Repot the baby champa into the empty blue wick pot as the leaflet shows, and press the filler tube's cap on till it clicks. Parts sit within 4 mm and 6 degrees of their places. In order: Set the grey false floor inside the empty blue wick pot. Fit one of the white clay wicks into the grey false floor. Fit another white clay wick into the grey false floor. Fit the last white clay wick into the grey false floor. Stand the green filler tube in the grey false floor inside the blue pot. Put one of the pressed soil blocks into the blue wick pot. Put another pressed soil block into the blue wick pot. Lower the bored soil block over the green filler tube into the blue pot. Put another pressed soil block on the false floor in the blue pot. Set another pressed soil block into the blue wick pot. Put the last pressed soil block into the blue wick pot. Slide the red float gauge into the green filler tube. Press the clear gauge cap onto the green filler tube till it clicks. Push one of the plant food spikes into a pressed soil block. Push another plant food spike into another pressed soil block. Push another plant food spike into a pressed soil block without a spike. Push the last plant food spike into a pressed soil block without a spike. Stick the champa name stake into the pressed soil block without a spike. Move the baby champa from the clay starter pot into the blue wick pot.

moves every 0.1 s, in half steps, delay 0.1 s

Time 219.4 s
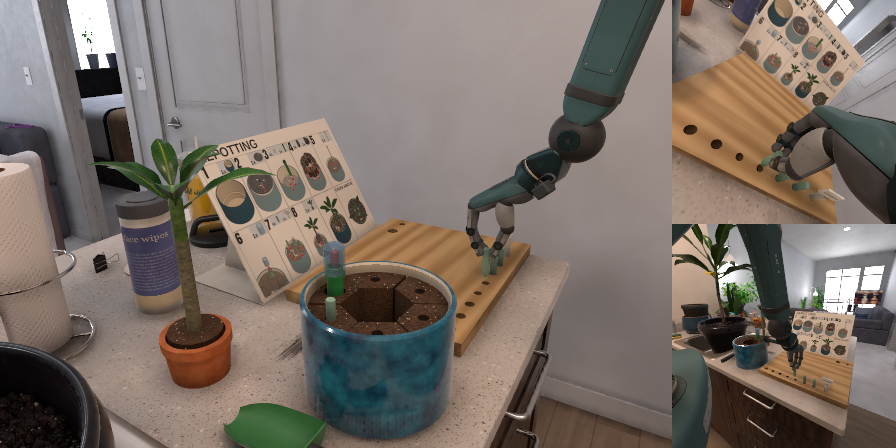C521 R564585444500600500425500567005t515536624i524555625m507554625e611452408

R422446461500480500500
R413458452500478500500
R415460443498478500500
R418460439498480502500t501507498i499496499
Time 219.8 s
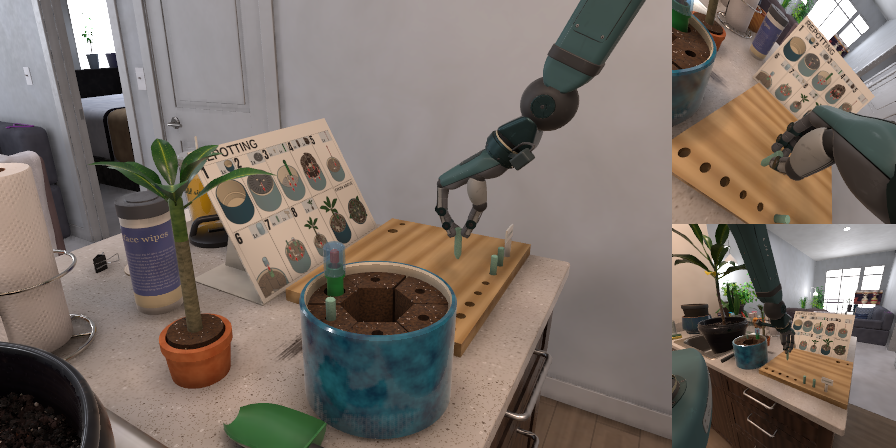C521 R548573435501600500416500554005t515536624i524555625m507554625e613446398

R420460435500480502500t501508498
R421462431500478500500i499495498m499496498
R425464426500478500500
R431464422500480500500t501506498i499496498m500497499
